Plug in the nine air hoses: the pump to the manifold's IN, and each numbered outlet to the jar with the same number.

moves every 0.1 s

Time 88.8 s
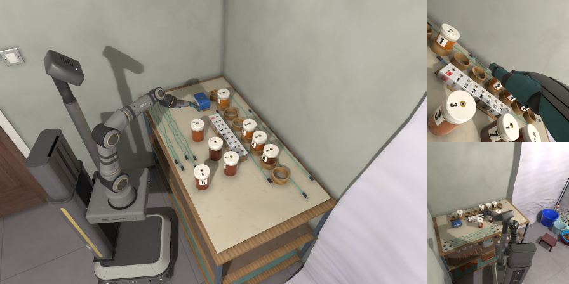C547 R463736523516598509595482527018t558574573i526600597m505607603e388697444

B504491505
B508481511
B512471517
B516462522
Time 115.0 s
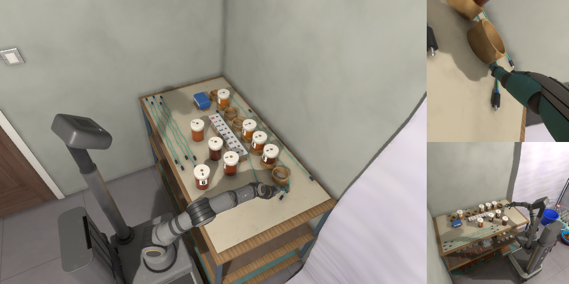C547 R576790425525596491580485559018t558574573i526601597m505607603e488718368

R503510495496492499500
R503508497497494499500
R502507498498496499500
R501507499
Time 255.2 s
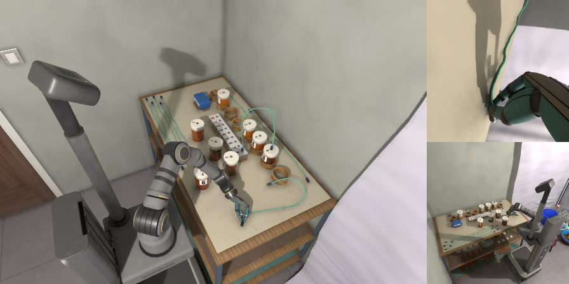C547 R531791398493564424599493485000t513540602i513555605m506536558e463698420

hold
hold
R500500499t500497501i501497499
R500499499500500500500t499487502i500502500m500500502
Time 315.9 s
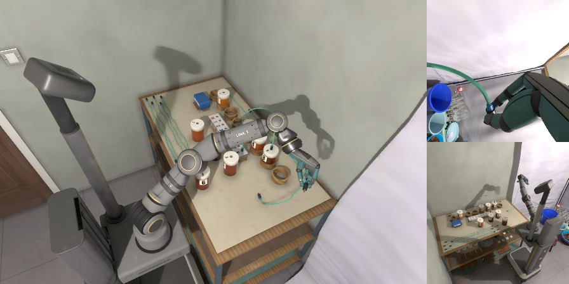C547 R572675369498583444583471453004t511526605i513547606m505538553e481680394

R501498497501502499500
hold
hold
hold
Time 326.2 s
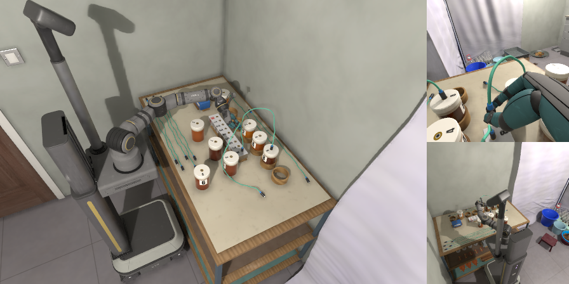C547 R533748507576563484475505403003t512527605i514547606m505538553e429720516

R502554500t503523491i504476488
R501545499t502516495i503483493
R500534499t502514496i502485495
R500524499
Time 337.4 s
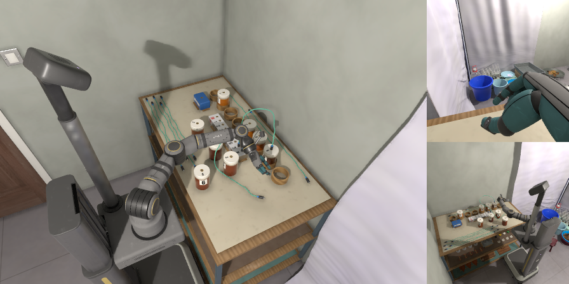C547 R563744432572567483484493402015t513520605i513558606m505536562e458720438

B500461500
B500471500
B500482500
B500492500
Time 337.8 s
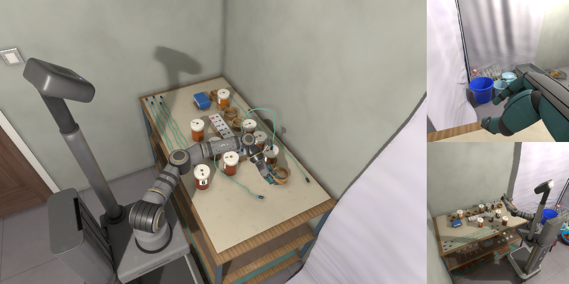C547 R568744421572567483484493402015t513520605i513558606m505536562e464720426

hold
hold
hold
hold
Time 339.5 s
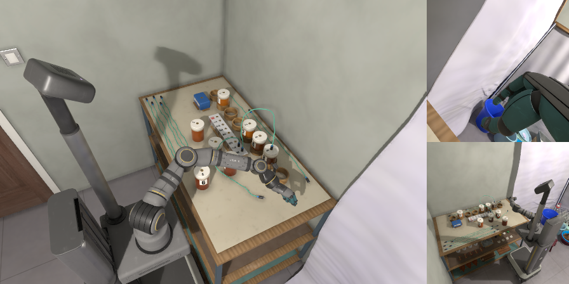C547 R583759400536591482566461436015t512520605i513558606m505536562e471708421

R495545494466444527500
R487545505467440523500
R480543516468438519500
R474538527471437513500e505476486
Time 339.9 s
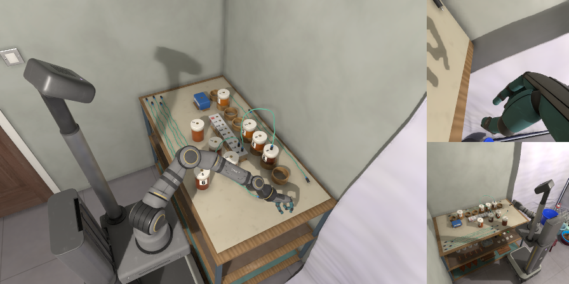C547 R580775400528589465596474510015t512520605i513558606m505536562e474700417

R469532536475438507500e504477486
R466524542480441502500e504477485
R464517544484446497500e504479485
R464510544488451494500e503481486
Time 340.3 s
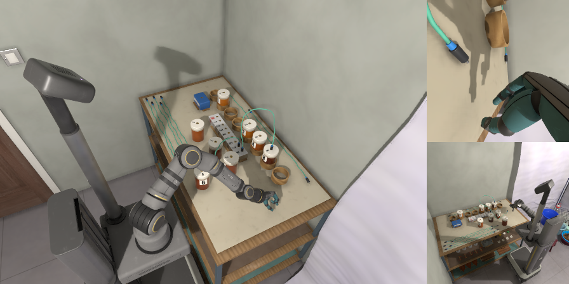C547 R569784413549581468565491575015t512520605i513558606m505536562e475693413

R466504540491458492500e502484487
R470500535494466492500e501488490
R476498527497475493500e501491492
R484498518499483496500e501494495
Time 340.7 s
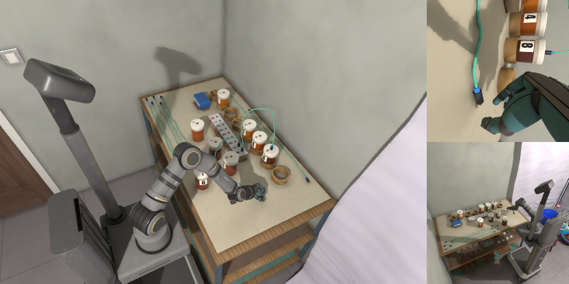C547 R559784427567573486526494596015t512520605i513558606m505536562e475688409

R491499509500491498500e502497497
hold
hold
hold
hold
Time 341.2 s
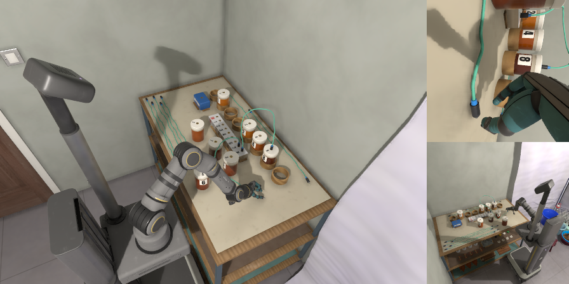C547 R557784429569572492518494598015t512520605i513558606m505536562e475687408

hold
R501507499500502500500
R500514498500505500500
R500518499
R500515499
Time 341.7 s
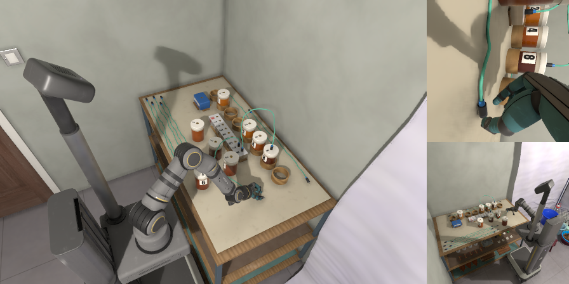C547 R557788429569572489522494597015t512520605i513558606m505536562e475690410

R500512499
R500509499
hold
hold
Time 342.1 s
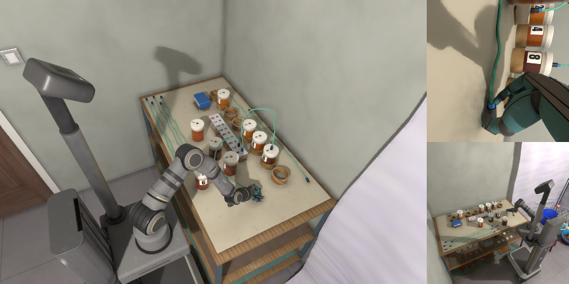C547 R556791429569572489522494597014t511520604i513558606m505536562e476693411

Rt502500500
Rt502503500i500496500
Rt502505500i500494500
Ri500494500
R502502500t502505500i500494500
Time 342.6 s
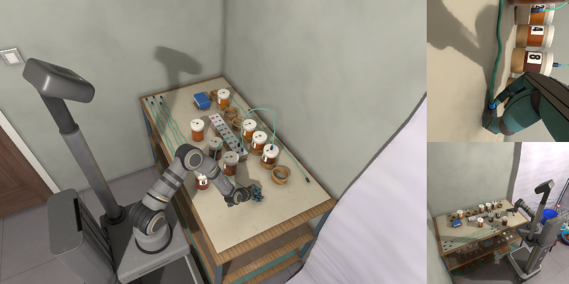C547 R556791429569572488522494597011t510522604i513553606m505536562e476693411

Rt503505500i501494500
Rt503506500i501493500
Rt503506500i501493500
Rt502506500i501492499
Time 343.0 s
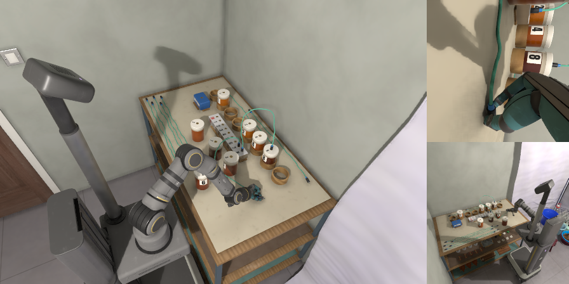C547 R557791429569571489522494597005t511525605i513550607m505536562e476693411

Rt502506499i501492498
Rt503515495i503483493m500500498
R501502499t505524490i505475487m500500497
Rt505526488i506472485
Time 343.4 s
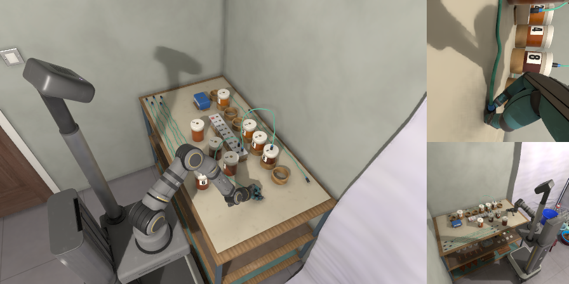C547 R557791429569571489522493597002t511527604i513548606m505536561e476693411

Rt505526489i506471485m500500497
Rm500500497
Rt505524490
Rm500500497
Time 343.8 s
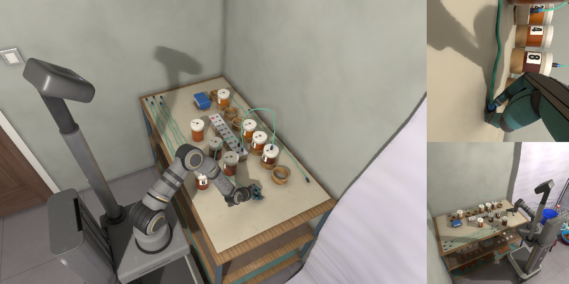C547 R557791429569571489522493597002t511528604i513548606m505537556e476693411

hold
hold
Rt505525489m500500498
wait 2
R500497498
R499491499500500502500m500501499
R496477500501500502500
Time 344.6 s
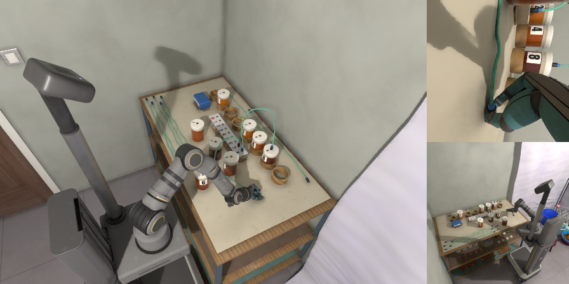C547 R556790429569572489522494597002t511528604i513547606m506537554e476692411

R492464502502500503500t504518493i504478490m500501499
R483453505505499506500t503512496i503485494
R474448508508498510500t503513496i503483494
R464450511511497514500t504517494i503481492
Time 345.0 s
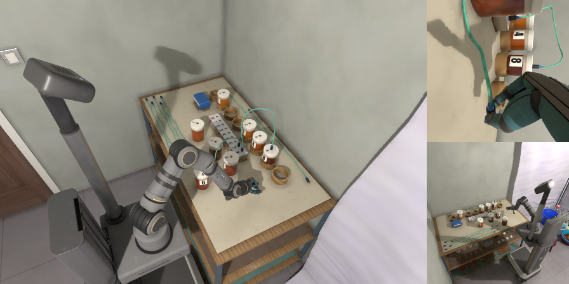C547 R551777431564576493522490597003t511527604i516547606m506538553e471679404

R457455512513497517500t504519493i501479490
R453461514514496518500t506522492i501477489
R451464514514495518500t507525491i504475488
R450466514514494518500t507527489i505474486
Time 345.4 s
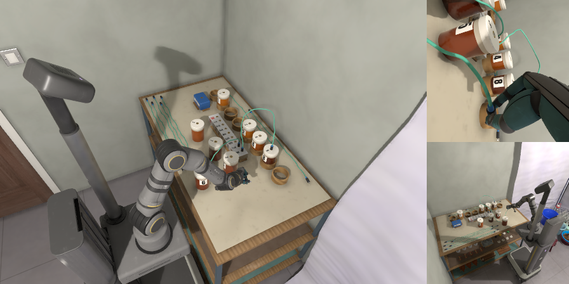C547 R535762436548587509521479596003t509527604i513546606m506538553e463665389

R449468514514493518500t508527489
R449470514514493519500i505473486
R450473515513493519500i505474486
R456477521511493520500
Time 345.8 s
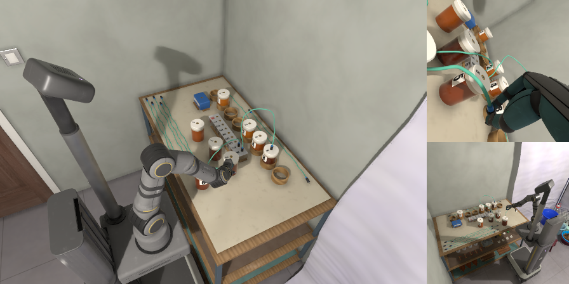C547 R517752441528592526519468593003t509527604i514546606m506538553e455659379

R463480529507494521500
R472485540504495523500
R478489547501496524500
R482494551500497524500
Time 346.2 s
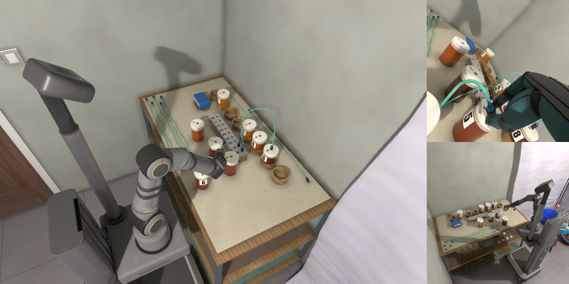C547 R505746454502594533522468592003t509527604i514546606m506538553e454659379

R482497552499498524500e512513530
R485499552499500523500
R489500550498501523500t509525490i505477488
R499501547498502523500t508523491i504479490
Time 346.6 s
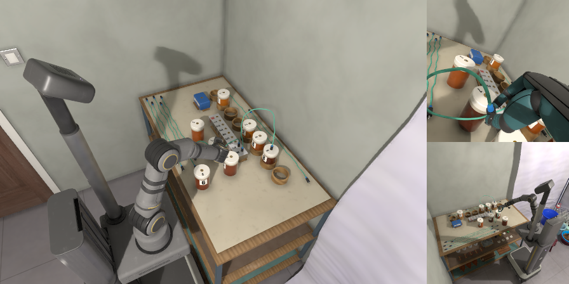C547 R498745472475592531528477593003t510526604i514546606m506538553e458664390

R506501544498502523500t508525490i505477489
R512503543498503523500t507528488i505474487
R513505542498504522500
R513510537498505520500
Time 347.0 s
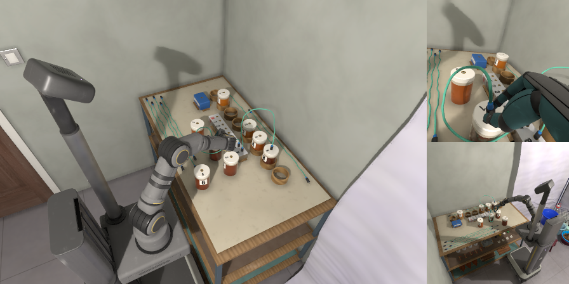C547 R500746487452583528535489593003t513527605i514547606m506538553e466674402

R511513532499505517500t504527488
R509514523500504513500
R507512517501503509500
R505507509501502505500
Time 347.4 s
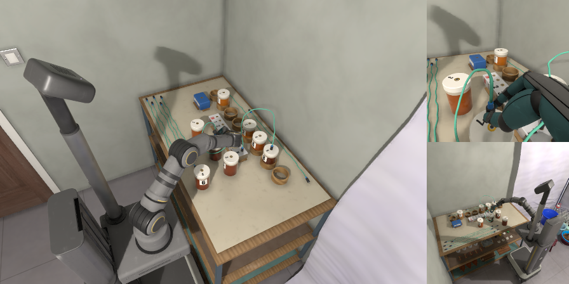C547 R502751497439574529540497591003t514527604i514547606m506538553e472685409

Rt502520493i504479491
R501500500t501513496i502485494
hold
hold
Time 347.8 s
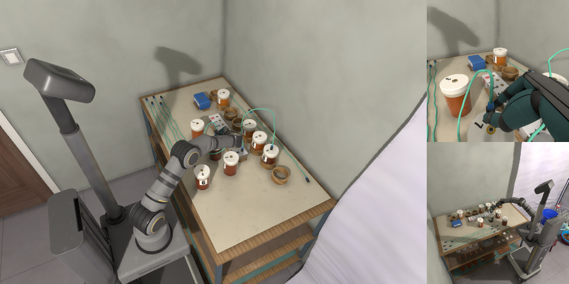C547 R503752498438572530541498591004t513526605i513547606m506538553e473687410

Rt501514496
hold
R501501499502500500500
R501503498504500499500
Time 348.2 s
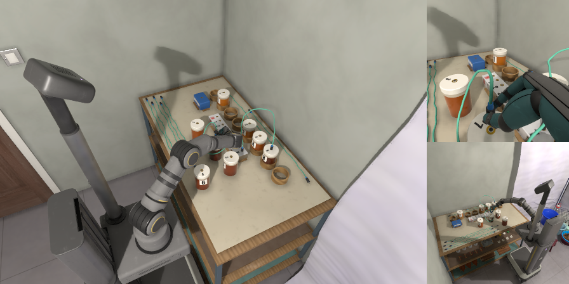C547 R503752498438572530541497591004t513526605i513547606m506538553e473687410

R500506498506500499500
R500507498506500499500
R501508498505500499500
R501509498
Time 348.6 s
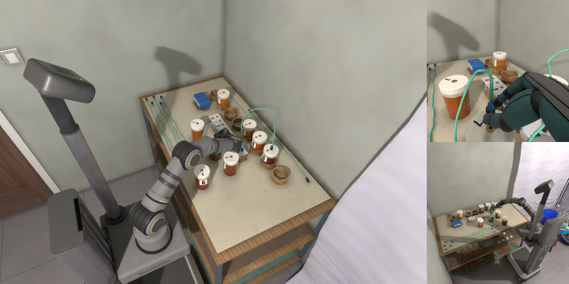C547 R503754498439571535541491591004t513526605i513547606m506538553e474687409

R500508499t500515495
R500507499
R500505499
R501503499
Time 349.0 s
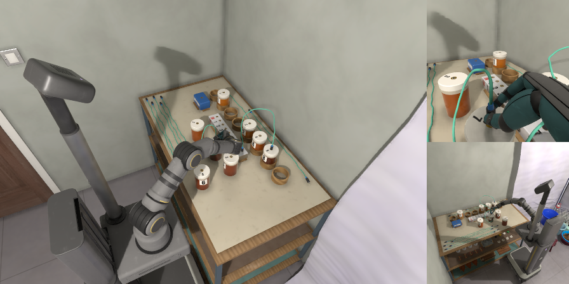C547 R503757498439571536541490591004t512526605i513547606m506538553e475688409

R501503499
R501503499t501517494i503483493
Rt501520493i504481492
Rt501522492i504479490
